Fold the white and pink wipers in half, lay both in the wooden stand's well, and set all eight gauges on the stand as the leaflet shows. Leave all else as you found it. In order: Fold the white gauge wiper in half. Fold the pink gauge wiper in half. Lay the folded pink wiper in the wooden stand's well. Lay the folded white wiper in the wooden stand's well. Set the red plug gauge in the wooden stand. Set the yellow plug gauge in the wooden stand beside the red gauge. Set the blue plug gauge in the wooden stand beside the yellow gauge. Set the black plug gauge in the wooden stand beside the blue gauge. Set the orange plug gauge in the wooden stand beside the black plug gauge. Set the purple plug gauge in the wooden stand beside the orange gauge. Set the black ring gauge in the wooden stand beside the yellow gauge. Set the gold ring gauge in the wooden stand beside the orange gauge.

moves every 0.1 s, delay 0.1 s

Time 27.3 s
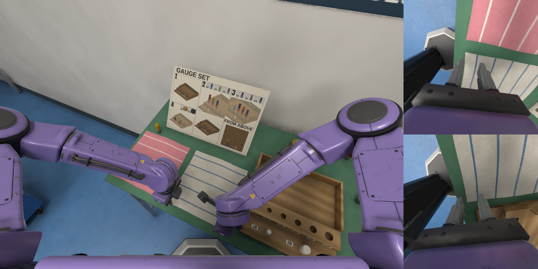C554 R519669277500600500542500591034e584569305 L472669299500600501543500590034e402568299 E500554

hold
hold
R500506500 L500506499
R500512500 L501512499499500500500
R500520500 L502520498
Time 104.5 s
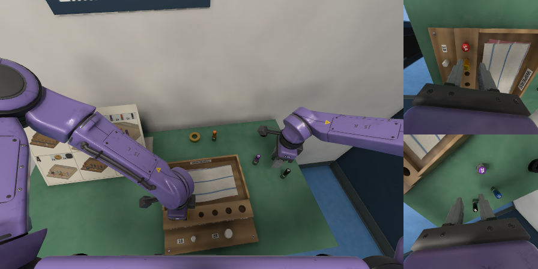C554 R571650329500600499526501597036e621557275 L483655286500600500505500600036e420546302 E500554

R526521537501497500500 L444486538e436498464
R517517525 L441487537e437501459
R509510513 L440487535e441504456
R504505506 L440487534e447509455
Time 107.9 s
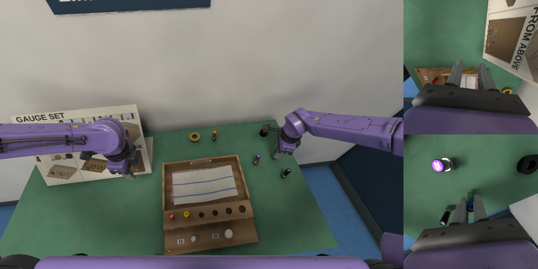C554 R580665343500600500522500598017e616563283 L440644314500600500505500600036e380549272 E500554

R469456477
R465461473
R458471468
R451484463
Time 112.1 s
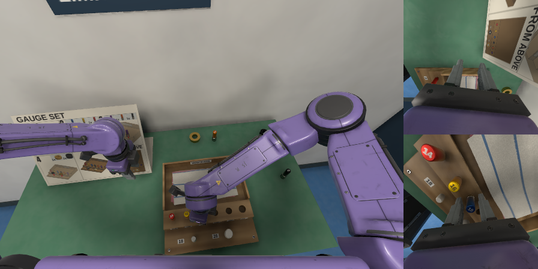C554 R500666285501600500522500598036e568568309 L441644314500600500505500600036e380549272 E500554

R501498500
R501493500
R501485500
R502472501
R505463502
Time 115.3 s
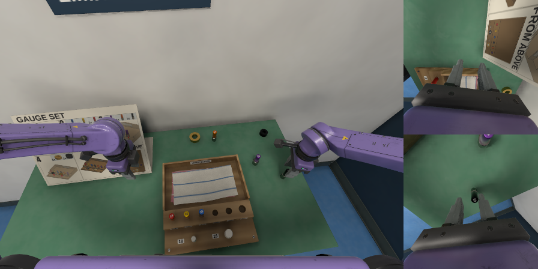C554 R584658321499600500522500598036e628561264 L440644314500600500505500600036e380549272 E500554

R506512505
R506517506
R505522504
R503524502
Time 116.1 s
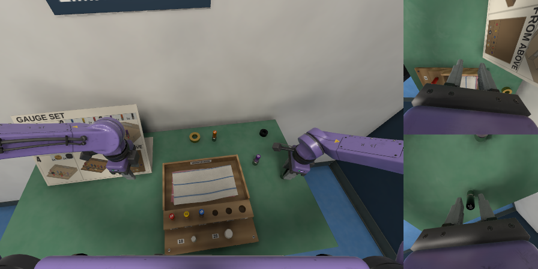C554 R586668323499600500522501598036e626563269 L440644314500600500505500600036e380549272 E500554

hold
R500500500
hold
hold
R500500500500500500464
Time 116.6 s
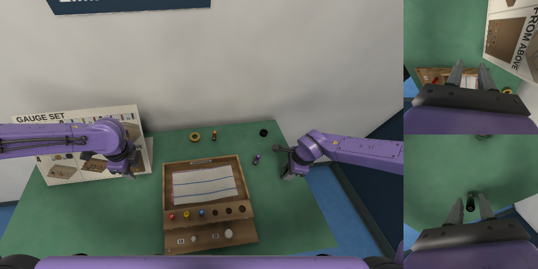C554 R586669323499600500522500598036e626563269 L440644314500600500505500600036e380549273 E500554

hold
hold
R500500500
R499497499
R498493499
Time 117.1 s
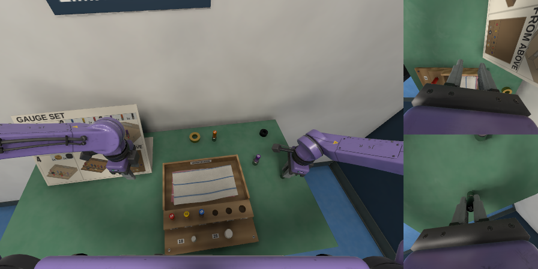C554 R586669323499600500522500598017e626563269 L440644314500600500505500600036e380549273 E500554

R494484497
R488473494e504495489
R480464490e505493486
R474458486
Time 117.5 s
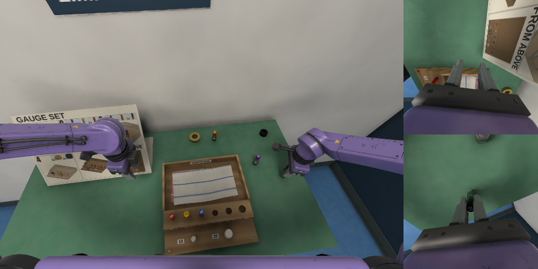C554 R585665323499600500522500598017e626562267 L440644314500600500505500600036e380549272 E500554

R469457484
R464460481
R459469479
R452481475
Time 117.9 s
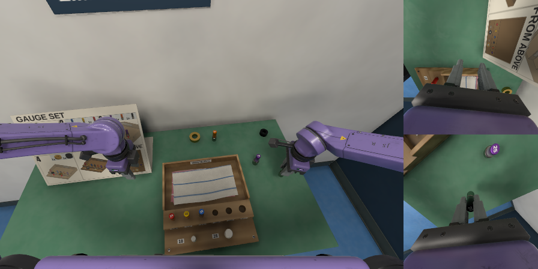C554 R577654319499600501522499598017e628559264 L440644314500600500505500600036e380549272 E500554

R445493472
R440502469
R437506469
R436508469
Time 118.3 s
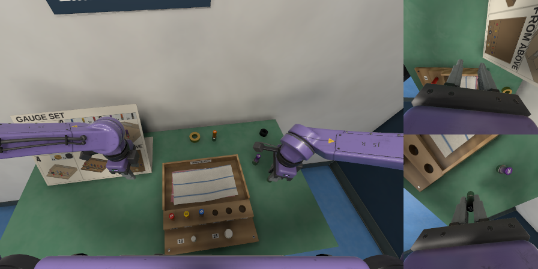C554 R560648310500600501522499598017e623554270 L440644314500600500505500600036e380549272 E500554

R435508468
R435508468
R435509467500500501500
R436509466
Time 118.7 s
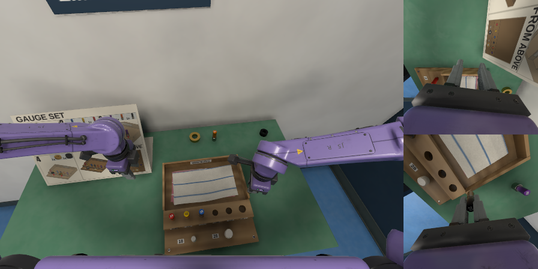C554 R541650301501600501522499598017e611552286 L440644314500600500505500600036e380549272 E500554

R438510466
R443511468
R453512474
R466512481
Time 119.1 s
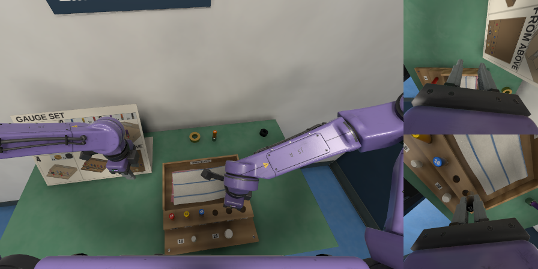C554 R522653291501600501522499598017e593555299 L441644314500600500505500600036e380549272 E500554

R479510489
hold
hold
hold
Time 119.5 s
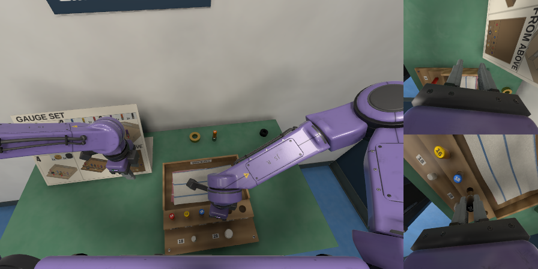C554 R514656286500600500522500598017e583559304 L441644314500600500505500600036e380549272 E500554

R499500500
hold
hold
R499502500
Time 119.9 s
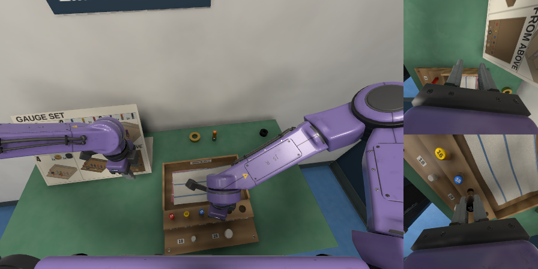C554 R513657286500600501522500598017e583559305 L440644314500600500505500600036e380549272 E500554

R499505501499500500500
R499510501
R499514501
R499518501
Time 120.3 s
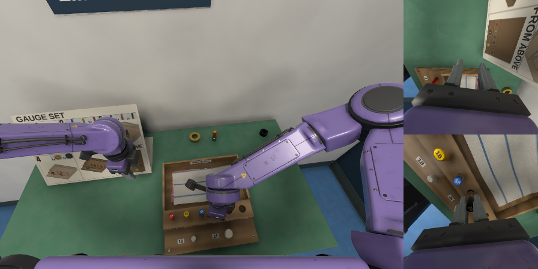C554 R512658286500600500522500598017e582560305 L440644314500600500505500600036e380549272 E500554

R500520500
R500518500
R500514500
hold
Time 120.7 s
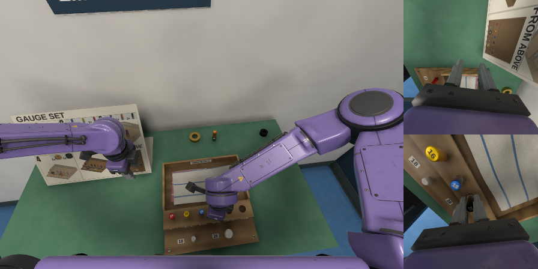C554 R512664286500600500522500598017e581564306 L440644314500600500505500600036e380549272 E500554

hold
hold
R500501500500500500519
hold
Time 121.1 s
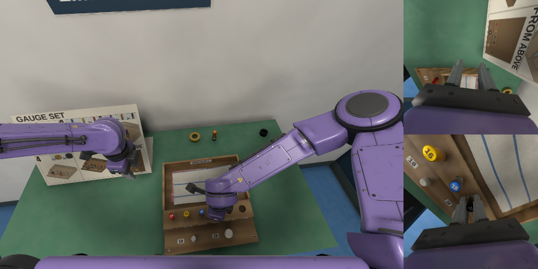C554 R512666287500600500522500598019e580565306 L440644314500600500505500600036e380549273 E500554

R500501500
hold
R500499500
R500494500
R500486500
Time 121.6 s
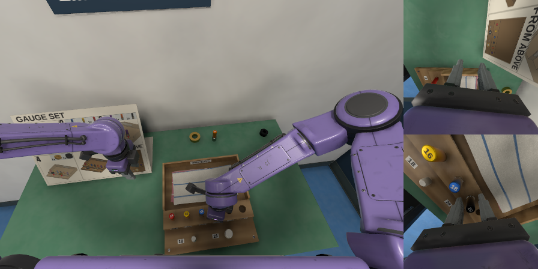C554 R512666286500600500522500598036e580565306 L440644314500600500505500600036e380549272 E500554

R500474501
R500464504500499500500
R501463514500495499500
R502468527500491498500
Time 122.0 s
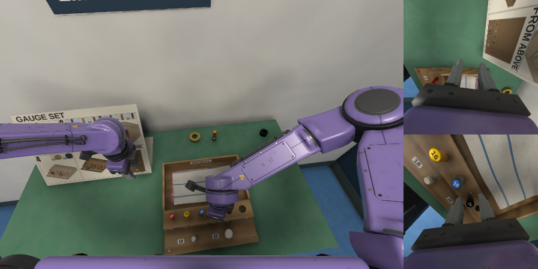C554 R512661287500600500522500598036e582561305 L441644314500600500505500600036e380549272 E500554

R502480544500486497500
R503491558499482496500
R503498567499480496500
R503502571500478496500
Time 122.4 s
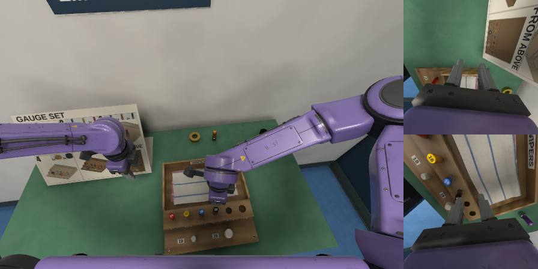C554 R513652295502600500512500599036e584555303 L440644314500600500505500600036e380549273 E500554

R503502573501478496500
R503502573501477495500
R504502573501477495500
R504502573502477495500
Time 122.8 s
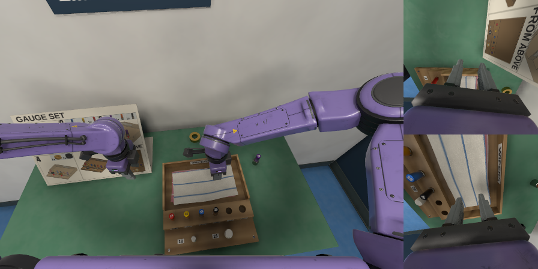C554 R514652320507600500487501599036e580554304 L440644314500600500505500600036e380549272 E500554

R504503573502477496500
R503503573502478496500
R503503573503478496500
R503504572503478496500
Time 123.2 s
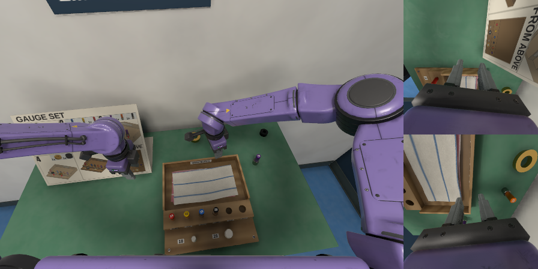C554 R515653342511599503463501593036e573557306 L441644314500600500505500600036e380549272 E500554

R502506567503480497500
R502509558503483497500
R502511543502489498500
R501512528
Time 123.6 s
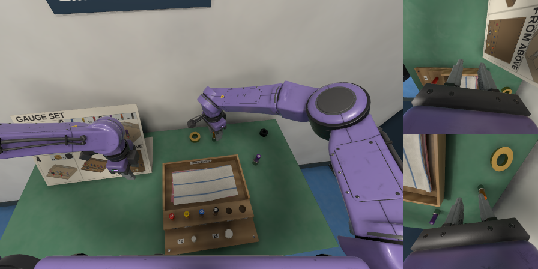C554 R516655364514599508444501583036e564564308 L441644314500600500505500600036e380549272 E500554

hold
R500505506501499500500
hold
hold
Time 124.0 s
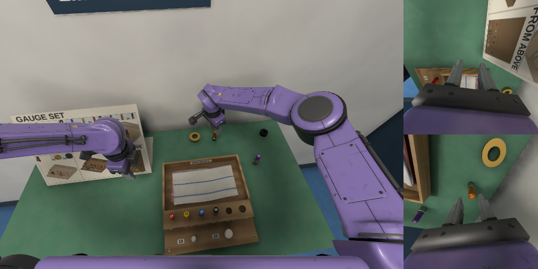C554 R516658371514599510440501580036e560569309 L441644314500600500505500600036e380549272 E500554

hold
R500505501501500500500
R500512502
R500522502
R500528502
